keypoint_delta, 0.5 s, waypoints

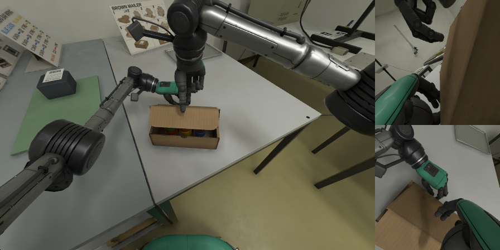R -9 273 320, -1 93 -36, 7 36 93, 72, tips 15 3 124, 24 90 126, 6 91 126, -10 40 66, -21 39 59. L -16 401 446, 50 87 -5, -86 50 6, 9, tips 15 -35 124, 24 -59 126, 6 -59 125, -10 -40 66, -21 -39 60. Base. Head 0 34. Camera 1172, 0 76 65, 100 0 0

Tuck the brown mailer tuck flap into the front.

R500516496500504506499499507t500500500i500500500m500500500r500499499l500500500 L508501495496502500504498499t500500500i500500500m500500500r500500500l500500500 B500500500
